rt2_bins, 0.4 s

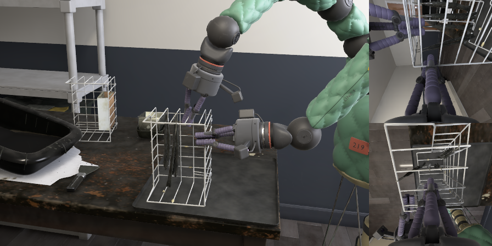R 725 -202 234, 23 -24 -94, -27 -95 17, 5. L 739 -127 213, 67 -73 -15, -46 -24 -85, 7. Camera 1267 597 555, -52 -79 -32, -84 55 2

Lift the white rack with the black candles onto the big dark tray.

0 127 128 121 128 128 128 254 128 129 121 128 128 128 255
